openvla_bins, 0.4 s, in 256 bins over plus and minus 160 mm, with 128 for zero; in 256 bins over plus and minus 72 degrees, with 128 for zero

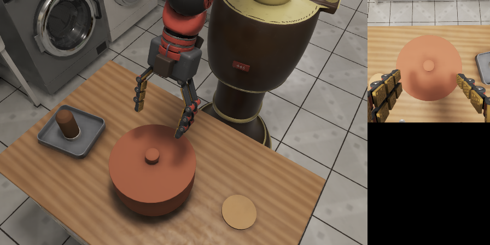R -52 -11 685, -23 77 60, -85 -46 27, 103. Camera 864, 4 -56 -83

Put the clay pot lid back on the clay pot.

128 127 127 128 128 128 255
